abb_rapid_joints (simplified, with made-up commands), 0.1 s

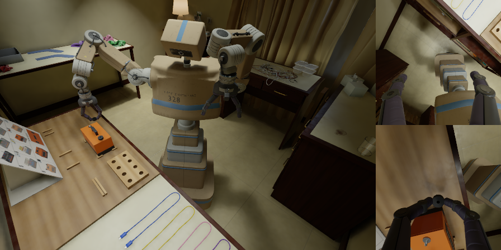R joints 27 129 -33 127 -63 24 -6, 191 -530 890, 0 0 -100, -50 87 0, 19, tips 0 -18 146, 0 17 146. L joints 160 2 -132 76 -84 71 -129, 371 173 1113, 0 0 -100, 0 -100 0, 126, tips 0 75 146, 0 -74 147. Torso joints 381. Base. Camera 995 81 1556, -77 -6 -64, -9 100 2
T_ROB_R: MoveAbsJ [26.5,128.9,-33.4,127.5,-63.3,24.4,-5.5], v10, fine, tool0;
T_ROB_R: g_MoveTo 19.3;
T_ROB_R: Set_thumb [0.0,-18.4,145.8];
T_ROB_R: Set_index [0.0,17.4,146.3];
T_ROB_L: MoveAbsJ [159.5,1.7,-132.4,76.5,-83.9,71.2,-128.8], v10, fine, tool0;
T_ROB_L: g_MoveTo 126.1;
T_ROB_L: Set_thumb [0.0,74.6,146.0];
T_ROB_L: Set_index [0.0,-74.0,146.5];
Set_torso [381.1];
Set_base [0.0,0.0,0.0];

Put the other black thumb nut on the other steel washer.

T_ROB_R: MoveAbsJ [25.6,129.4,-32.1,126.9,-63.2,25.4,-13.4], v60, fine, tool0;
T_ROB_R: g_MoveTo 4.8;
T_ROB_R: Set_thumb [0.0,-8.0,142.1];
T_ROB_R: Set_index [0.0,1.5,140.4];
T_ROB_L: MoveAbsJ [159.5,1.8,-132.4,76.5,-83.9,71.2,-128.8], v10, fine, tool0;
